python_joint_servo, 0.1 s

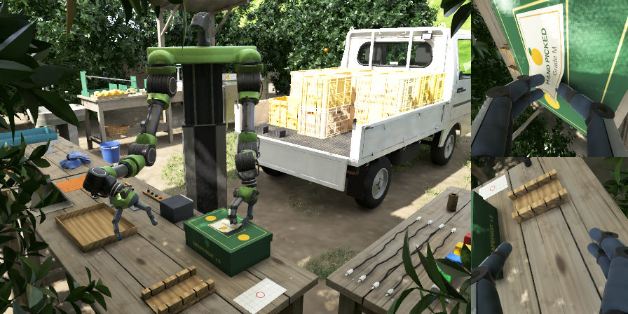R joints 26 36 62 65 -100 47, 730 -350 972, 60 31 -73, 27 -95 -18, 109, tips 0 -63 146, 12 62 147, -12 62 147. L joints -16 28 79 -11 -93 -50, 713 17 945, 50 -49 -72, -15 77 -63, 15, tips 0 17 146, 12 -15 147, -12 -15 147. Torso joints 656. Base. Camera 1903 -240 1590, -93 20 -30, 21 98 -1
right.servo_j([0.462, 0.620, 1.089, 1.127, -1.748, 0.816])
right.gripper.move(0.109)
right.move_thumb(0.000, -0.063, 0.146)
right.move_index(0.012, 0.062, 0.147)
right.move_middle(-0.012, 0.062, 0.147)
left.servo_j([-0.272, 0.495, 1.376, -0.192, -1.619, -0.876])
left.gripper.move(0.015)
left.move_thumb(0.000, 0.017, 0.146)
left.move_index(0.012, -0.015, 0.147)
left.move_middle(-0.012, -0.015, 0.147)
torso.move(0.656)
base.move(0.000, 0.000, 0.000)

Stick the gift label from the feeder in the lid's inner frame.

right.servo_j([0.462, 0.619, 1.093, 1.127, -1.749, 0.818])
right.move_thumb(0.000, -0.064, 0.146)
right.move_index(0.012, 0.063, 0.147)
right.move_middle(-0.012, 0.063, 0.147)
left.servo_j([-0.263, 0.479, 1.402, -0.190, -1.628, -0.886])
left.gripper.move(0.025)
left.move_thumb(0.000, 0.027, 0.148)
left.move_index(0.012, -0.015, 0.146)
